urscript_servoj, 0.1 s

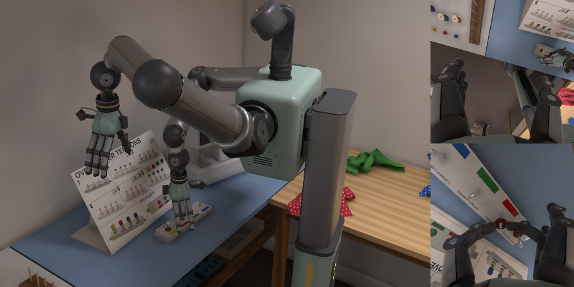R joints 85 7 -115 105 -66 -12 54, 383 11 50, 1 1 -100, -68 73 0, 16, tips 0 -19 129, 23 83 143, 0 14 130, -23 82 143. L joints 162 54 -140 121 -84 38 -128, 410 341 427, 0 0 -100, 0 -100 0, 126, tips 0 76 145, 23 -74 147, 0 -74 147, -23 -74 147. Torso joints 807. Base. Camera -312 1330 1047, 35 -83 -43, -92 -40 2
servoj([1.4832, 0.1147, -2.0119, 1.8275, -1.1441, -0.2065, 0.9346]) # right
rq_move(224) # right
set_thumb([0.000, -0.019, 0.129]) # right
set_index([0.023, 0.083, 0.143]) # right
set_middle([0.000, 0.014, 0.130]) # right
set_ring([-0.023, 0.082, 0.143]) # right
servoj([2.8211, 0.9345, -2.4395, 2.1174, -1.4725, 0.6589, -2.2353]) # left
rq_move(0) # left
set_thumb([0.000, 0.076, 0.145]) # left
set_index([0.023, -0.074, 0.147]) # left
set_middle([0.000, -0.074, 0.147]) # left
set_ring([-0.023, -0.074, 0.147]) # left
set_torso([0.807])
set_base([0.000, 0.000, 0.0000])

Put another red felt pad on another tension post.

servoj([1.4746, 0.1157, -2.0182, 1.8210, -1.1375, -0.2142, 0.9271]) # right
rq_move(254) # right
set_thumb([0.000, -0.015, 0.127]) # right
set_index([0.023, 0.082, 0.143]) # right
set_middle([0.000, 0.008, 0.127]) # right
set_ring([-0.023, 0.083, 0.143]) # right
set_base([0.000, 0.000, 0.0002])
